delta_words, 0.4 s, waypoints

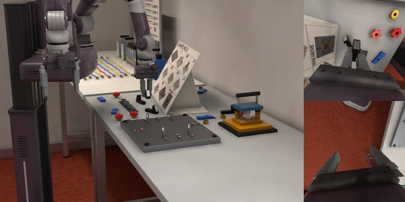R -305 363 1541, 0 100 -1, 89 0 46, 94. L -31 503 2031, 0 100 1, -97 1 -25, 18. Base. Camera 592, 0 26 97, 100 1 0

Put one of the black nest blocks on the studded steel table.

R right 0 tipaway 0 L right 37 down 3 near 162 tipnear 1 ccw 3 close 18
